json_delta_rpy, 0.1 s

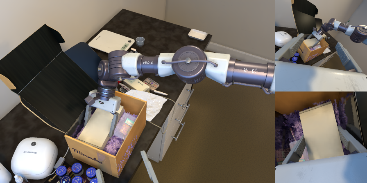R 674 -4 100, -6 57 -82, 99 11 0, 93. L 461 163 326, 72 -69 -7, -66 -72 21, 104. Camera 308 371 890, 31 -58 -75, -88 -48 0

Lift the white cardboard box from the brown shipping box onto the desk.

{"right": {"grip": 0.85}}
